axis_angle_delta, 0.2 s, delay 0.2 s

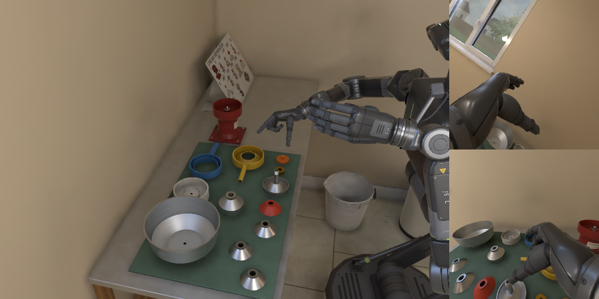R 519 -140 209, 40 64 -66, 92 -28 28, 72, tips 15 -12 123, 15 105 124, 6 44 75, -10 40 66, -21 39 60. L 416 310 600, 66 -75 -10, -72 -59 -36, 96, tips 15 12 123, 21 -106 124, 4 -106 125, -13 -107 122, -28 -104 102. Base. Camera 586 1118 1064, 7 -81 -59, -100 -7 -3

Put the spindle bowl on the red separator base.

right position: -2.4 2.3 -5.5; rotation: 0.31 0.93 -0.18 16.6; gripper: 7.2; thumb: 0.0 0.0 0.0; index: 0.0 0.0 0.0; middle: -0.1 0.0 0.1; ring: -0.1 0.1 0.1; little: 0.0 0.0 0.0
left position: 0.0 0.0 0.0; rotation: -0.03 -0.98 -0.21 0.1
